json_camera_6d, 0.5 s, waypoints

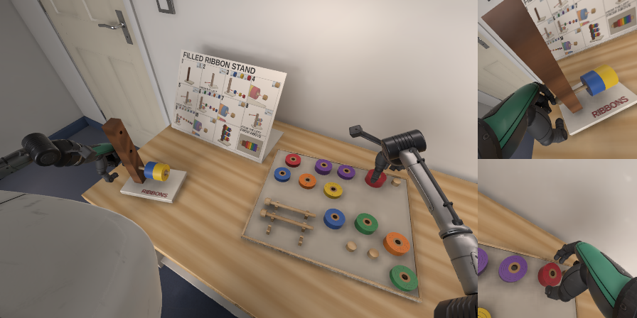R 418 37 695, 6 68 73, 66 -57 48, 57, tips 15 11 124, 24 83 125, 7 83 125, -10 41 66, -21 39 59. L -363 40 719, 21 70 68, -24 72 -66, 18, tips 16 -24 106, 17 -70 108, 6 -43 74, -10 -40 66, -21 -39 59. Base. Camera 601, -4 -69 -72
{"right": {"position": [0.418, 0.037, 0.695], "rotation": [-0.745, -0.455, 0.487, 0.664, -0.569, 0.485], "gripper": 0.057, "thumb": [0.015, 0.011, 0.124], "index": [0.024, 0.083, 0.125], "middle": [0.007, 0.083, 0.125], "ring": [-0.010, 0.041, 0.066], "little": [-0.021, 0.039, 0.059]}, "left": {"position": [-0.363, 0.040, 0.719], "rotation": [0.947, 0.023, -0.319, -0.238, 0.717, -0.655], "gripper": 0.018, "thumb": [0.016, -0.024, 0.106], "index": [0.017, -0.070, 0.108], "middle": [0.006, -0.043, 0.074], "ring": [-0.010, -0.040, 0.066], "little": [-0.021, -0.039, 0.059]}, "base": [0.000, 0.000, 0.000]}

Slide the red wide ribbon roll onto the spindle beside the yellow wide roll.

{"right": {"position": [0.418, 0.051, 0.707], "rotation": [-0.746, -0.455, 0.487, 0.664, -0.570, 0.484], "gripper": 0.057, "thumb": [0.015, 0.010, 0.124], "index": [0.024, 0.083, 0.125], "middle": [0.007, 0.083, 0.125], "ring": [-0.010, 0.041, 0.066], "little": [-0.021, 0.039, 0.059]}, "left": {"position": [-0.362, 0.040, 0.719], "rotation": [0.947, 0.022, -0.320, -0.240, 0.711, -0.661], "gripper": 0.019, "thumb": [0.016, -0.024, 0.106], "index": [0.017, -0.070, 0.107], "middle": [0.006, -0.044, 0.074], "ring": [-0.010, -0.040, 0.066], "little": [-0.021, -0.039, 0.059]}, "base": [0.000, 0.000, 0.000]}
